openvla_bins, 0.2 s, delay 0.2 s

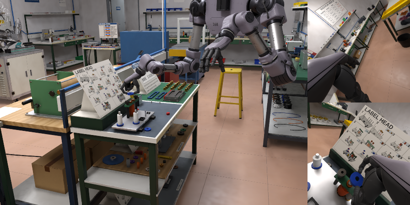R -139 -48 1702, 1 97 23, -99 -2 13, 21, tips 15 21 108, 23 71 110, 5 44 67, -12 41 59, -27 39 54. L 246 -137 1178, 1 100 9, 85 -6 53, 96, tips 15 12 123, 26 -105 124, 5 -106 125, -16 -106 122, -40 -102 103. Base. Camera 1424, -2 -95 -30

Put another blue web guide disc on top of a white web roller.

115 141 96 127 119 126 17 128 128 128 128 128 128 128 128 128 128 128 128 128 128 128 128 128 128 128 128 128 255 128 128 128 128 128 128 128 128 128 128 128 128 128 128 128 128 128 128
